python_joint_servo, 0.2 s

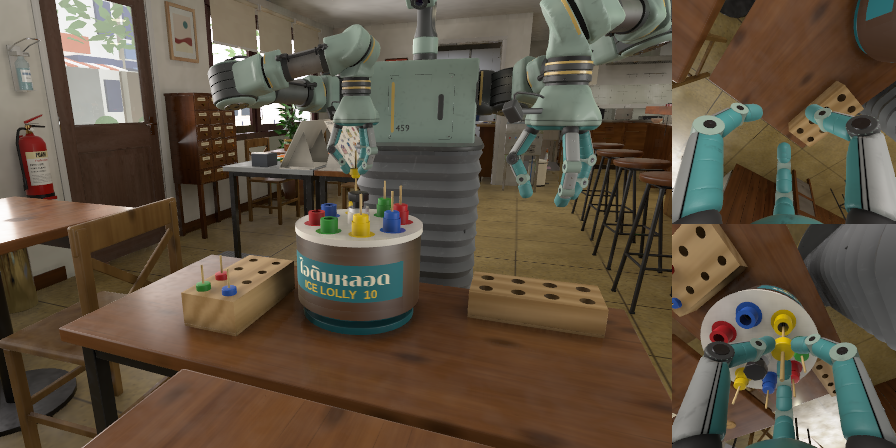R joints 91 31 -74 129 -124 127 123, 358 -107 1005, 0 0 -100, -36 93 0, 21, tips 0 -20 144, 15 9 143, -15 9 143. L joints 111 34 -113 78 -102 101 -104, 579 241 1008, 0 0 -100, -39 -92 0, 56, tips 0 36 147, 31 -18 147, -31 -18 147. Torso joints 340. Base. Camera 1276 107 1129, -93 -26 -25, -27 96 -1
right.servo_j([1.595, 0.540, -1.298, 2.254, -2.166, 2.220, 2.148])
right.gripper.move(0.021)
right.move_thumb(0.000, -0.020, 0.144)
right.move_index(0.015, 0.009, 0.143)
right.move_middle(-0.015, 0.009, 0.143)
left.servo_j([1.937, 0.586, -1.968, 1.357, -1.774, 1.754, -1.822])
left.gripper.move(0.056)
left.move_thumb(0.000, 0.036, 0.147)
left.move_index(0.031, -0.018, 0.147)
left.move_middle(-0.031, -0.018, 0.147)
torso.move(0.340)
base.move(0.000, 0.000, 0.000)

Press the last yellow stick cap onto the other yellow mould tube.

right.servo_j([1.513, 0.547, -1.355, 2.278, -2.248, 2.167, 2.177])
right.gripper.move(0.006)
right.move_thumb(0.000, -0.009, 0.140)
right.move_index(0.004, 0.002, 0.138)
right.move_middle(-0.003, 0.001, 0.137)
